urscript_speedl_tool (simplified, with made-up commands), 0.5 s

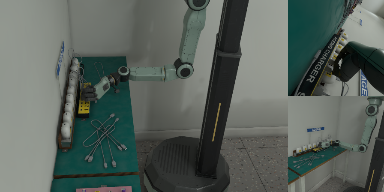R -304 1047 1544, -98 22 2, -2 -1 -100, 0, tips 22 47 129, 25 64 132, 8 54 76, -14 51 67. Base. Camera 1114, 2 56 83, 100 -4 0

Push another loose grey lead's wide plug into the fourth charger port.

speedl(in_tool([-0.011, -0.001, -0.002, 0.00, 0.00, 0.00]), a=5)
rq_move(241)
set_thumb([-0.005, -0.047, 0.019])
set_index([-0.009, 0.053, 0.019])
set_middle([0.000, -0.005, 0.020])
set_ring([0.000, -0.005, 0.022])
set_base([0.000, 0.000, 0.000])
